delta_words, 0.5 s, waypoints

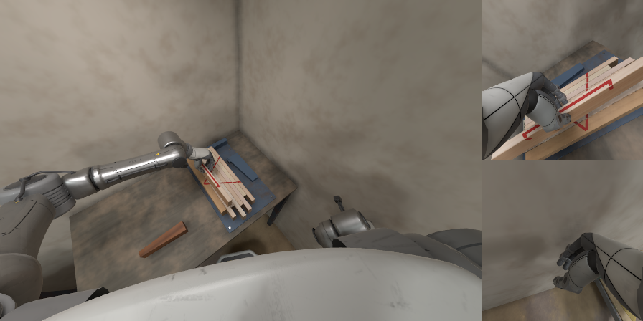R 424 677 148, 2 99 11, 100 -1 -5, 23, tips 15 31 134, 25 70 135, 7 70 135, -11 71 131. L -170 662 417, -3 99 -14, -81 -10 -58, 14, tips 16 -35 134, 25 -66 135, 6 -66 135, -11 -65 132. Base. Head -10 54. Camera 804, 0 81 58, 100 0 0

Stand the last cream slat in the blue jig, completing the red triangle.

R right 1 near 1 tipaway 0t501500500i500501501 L right 141 down 16 away 79 tipnear 3 cw 1 tipleft 5 close 14t503468486i497518493m500508496r500507497 B500500500
